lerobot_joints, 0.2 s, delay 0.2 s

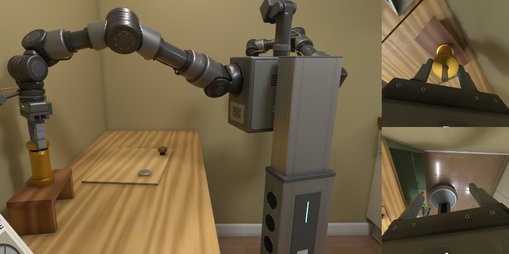R joints 121 13 -123 76 -73 35 150, 606 -180 1082, 0 0 -100, 0 -100 0, 110. L joints 37 124 -87 59 -64 45 154, -36 847 1053, 0 0 -100, 89 45 0, 60. Torso joints 728. Base. Camera -897 639 1283, 93 -28 -23, -28 -96 0
{"right_j1.pos": 121.0, "right_j2.pos": 12.6, "right_j3.pos": -123.3, "right_j4.pos": 76.0, "right_j5.pos": -72.5, "right_j6.pos": 35.4, "right_j7.pos": 150.0, "right_grip.pos": 100, "left_j1.pos": 36.6, "left_j2.pos": 124.5, "left_j3.pos": -86.9, "left_j4.pos": 59.3, "left_j5.pos": -63.8, "left_j6.pos": 45.4, "left_j7.pos": 153.6, "left_grip.pos": 54, "t1.pos": 727.8, "forward.pos": 0.0, "left.pos": 0.0, "turn_left.pos": 0.0}

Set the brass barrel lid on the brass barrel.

{"right_j1.pos": 121.0, "right_j2.pos": 12.6, "right_j3.pos": -123.3, "right_j4.pos": 76.1, "right_j5.pos": -72.5, "right_j6.pos": 35.4, "right_j7.pos": 150.0, "right_grip.pos": 100, "left_j1.pos": 38.8, "left_j2.pos": 123.9, "left_j3.pos": -88.1, "left_j4.pos": 59.8, "left_j5.pos": -63.4, "left_j6.pos": 43.5, "left_j7.pos": 154.1, "left_grip.pos": 45, "t1.pos": 727.8, "forward.pos": 0.0, "left.pos": 0.0, "turn_left.pos": 0.0}
